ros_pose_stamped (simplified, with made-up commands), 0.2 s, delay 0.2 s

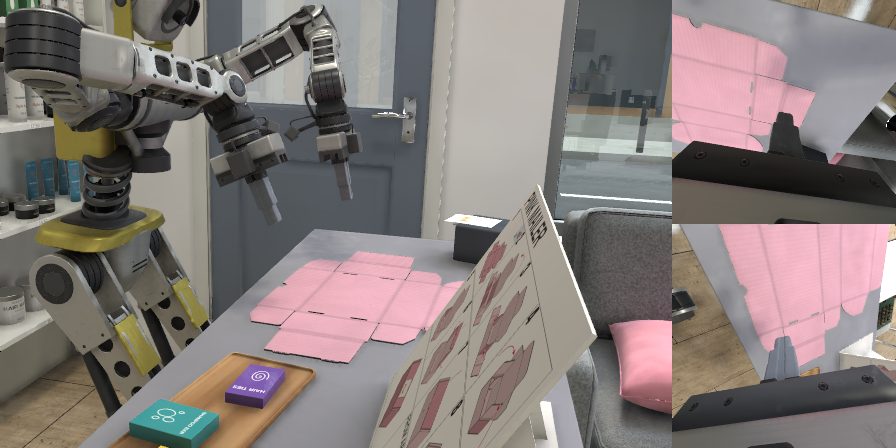R 382 -229 146, 41 -2 -91, 91 -4 41, 0. L 448 21 140, 21 0 -98, 5 100 1, 0. Base. Camera 705 -1183 392, -22 94 -25, 97 23 3
right_pose: {position: {x: 0.3816, y: -0.2292, z: 0.1463}, orientation: {x: 0.707, y: 0.676, z: 0.144, w: 0.151}}
right_gripper: {position: 0.0000}
left_pose: {position: {x: 0.4478, y: 0.0209, z: 0.1400}, orientation: {x: 0.024, y: 0.994, z: 0.000, w: 0.106}}
left_gripper: {position: 0.0000}
base: {forward: 0.0000, left: 0.0000, turn_left: 0.000}

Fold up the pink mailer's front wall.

right_pose: {position: {x: 0.4505, y: -0.2722, z: 0.1055}, orientation: {x: 0.707, y: 0.676, z: 0.144, w: 0.151}}
left_pose: {position: {x: 0.5269, y: 0.0212, z: 0.0820}, orientation: {x: 0.028, y: 0.994, z: 0.000, w: 0.104}}
base: {forward: 0.0001, left: 0.0000, turn_left: 0.000}
